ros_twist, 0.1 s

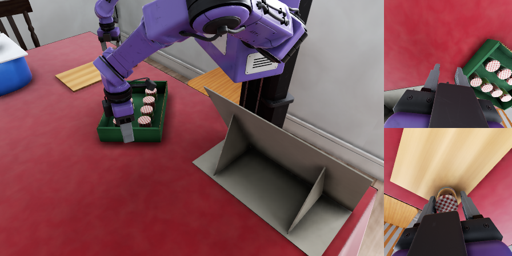R 406 -565 36, 0 0 -100, 93 -36 0, 60. L 451 147 121, 0 0 -100, 0 -100 0, 40. Base. Camera 481 763 649, -26 -71 -66, -94 35 0

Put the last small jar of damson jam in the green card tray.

right_twist: {linear: {x: -0.003, y: 0.001, z: -0.001}, angular: {x: 0.00, y: 0.00, z: 0.00}}
right_gripper: {position: 0.020}
left_twist: {linear: {x: 0.000, y: 0.000, z: 0.000}, angular: {x: 0.00, y: 0.00, z: 0.00}}
left_gripper: {position: 0.040}
cmd_vel: {linear: {x: 0.000, y: 0.000}, angular: {z: 0.00}}
